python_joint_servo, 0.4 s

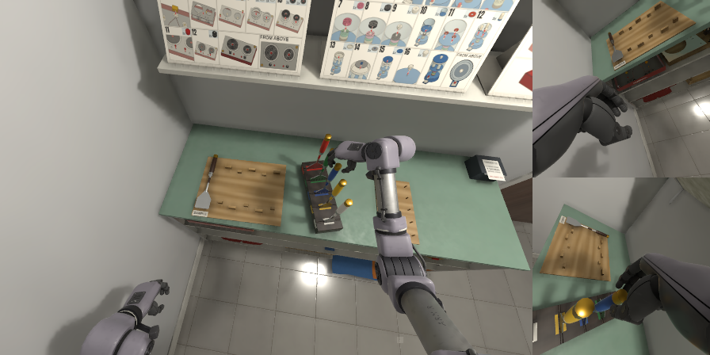R joints 23 19 93 43 -88 -40, 559 -313 323, 0 -2 -100, 69 72 -1, 31, tips 15 24 124, 23 70 125, 5 70 125, -11 40 66, -27 37 60. L joints -50 28 132 10 -55 20, 194 337 213, -21 -1 -98, -98 4 21, 26, tips 15 -26 124, 22 -68 126, 5 -68 126, -11 -40 66, -27 -38 59. Torso joints 761. Base. Camera 221 -7 992, 44 -5 -90, -11 -99 0
right.servo_j([0.399, 0.325, 1.626, 0.753, -1.538, -0.705])
right.gripper.move(0.031)
right.move_thumb(0.015, 0.024, 0.124)
right.move_index(0.023, 0.070, 0.125)
right.move_middle(0.005, 0.070, 0.125)
right.move_ring(-0.011, 0.040, 0.066)
right.move_little(-0.027, 0.037, 0.060)
left.servo_j([-0.871, 0.495, 2.303, 0.183, -0.962, 0.349])
left.gripper.move(0.026)
left.move_thumb(0.015, -0.026, 0.124)
left.move_index(0.022, -0.068, 0.126)
left.move_middle(0.005, -0.068, 0.126)
left.move_ring(-0.011, -0.040, 0.066)
left.move_little(-0.027, -0.038, 0.059)
torso.move(0.761)
base.move(0.000, 0.000, 0.000)

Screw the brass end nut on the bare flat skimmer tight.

right.servo_j([0.650, 0.317, 1.251, 0.947, -1.876, -1.412])
right.gripper.move(0.020)
right.move_thumb(0.015, 0.032, 0.124)
right.move_index(0.023, 0.065, 0.125)
right.move_middle(0.005, 0.062, 0.125)
right.move_little(-0.027, 0.038, 0.059)
left.servo_j([-0.871, 0.492, 2.304, 0.181, -0.965, 0.347])
left.gripper.move(0.027)
left.move_index(0.023, -0.068, 0.126)
left.move_ring(-0.012, -0.040, 0.065)
